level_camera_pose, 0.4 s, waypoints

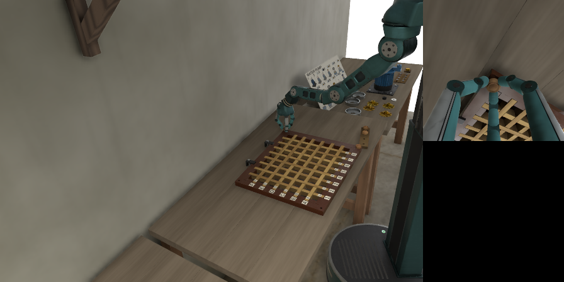R 301 1024 1732, 0 100 0, 84 0 -54, 22, tips 0 -19 152, 16 9 152, -18 10 152. Base. Camera 1072, -6 52 85, 99 12 0
R575756683500600500584500446022t500500500i500500500m500500500 B500500500

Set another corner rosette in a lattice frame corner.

R575757683500600500584500446028t500497500i503502500m497502500
